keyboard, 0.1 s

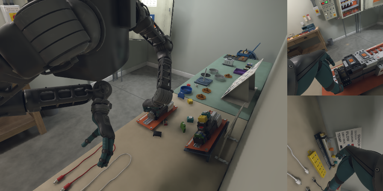R -163 473 392, -47 72 -51, 76 4 -64, 96, tips 15 -12 123, 21 106 124, 4 106 125, -13 107 122. L 62 616 827, 15 97 20, 79 0 -61, 46, tips 15 -5 124, 15 -88 125, 6 -44 72, -10 -41 63. Base. Camera 687, 1 51 86, 100 -2 0

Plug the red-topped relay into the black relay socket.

L> d6 r13 s2 k1 q3 x1 ring 0 1 1
